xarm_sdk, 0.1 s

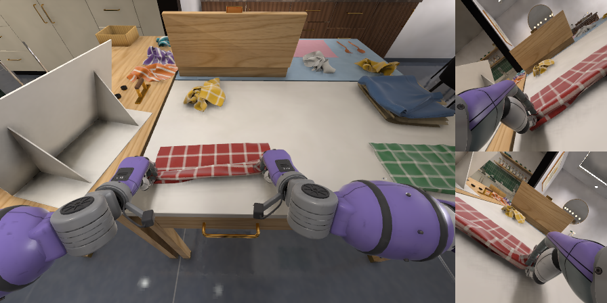R 463 -109 824, 38 3 -92, 92 8 38, 0, tips 16 44 122, 22 57 125, 4 54 124, -12 52 122. L 442 211 825, 38 1 -93, -92 -3 -38, 0, tips 15 -43 122, 21 -56 125, 4 -55 124, -12 -52 122. Base. Head 0 50. Camera 180 0 1250, 64 0 -77, 0 -100 0
right.set_servo_cartesian([463.0, -109.2, 824.4, 157.7, 0.0, 94.7])
right.set_gripper_position(0)
right.move_thumb(16.2, 43.8, 121.9)
right.move_index(21.5, 56.6, 124.9)
right.move_middle(4.0, 53.7, 123.9)
right.move_ring(-12.4, 51.9, 121.5)
left.set_servo_cartesian([441.9, 211.4, 825.1, -157.8, 0.0, -88.0])
left.set_gripper_position(0)
left.move_thumb(15.3, -43.0, 121.8)
left.move_index(20.7, -56.4, 124.8)
left.move_middle(3.7, -55.5, 123.5)
left.move_ring(-12.5, -52.5, 121.7)
base.move(0.0, 0.0, 0.0)
head.move(-0.1, 50.0)

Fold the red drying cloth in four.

right.set_servo_cartesian([470.4, -109.2, 825.6, 156.2, 0.2, 94.7])
right.move_thumb(16.8, 53.1, 118.2)
right.move_index(20.6, 47.8, 121.7)
right.move_middle(4.2, 51.9, 123.0)
right.move_ring(-12.4, 52.3, 121.5)
left.set_servo_cartesian([448.3, 211.4, 826.3, -156.3, 0.0, -88.0])
left.set_gripper_position(1)
left.move_thumb(17.2, -51.9, 117.8)
left.move_index(20.5, -48.3, 121.6)
left.move_middle(3.9, -54.3, 123.0)
left.move_ring(-12.5, -52.9, 121.7)
head.move(0.0, 49.8)
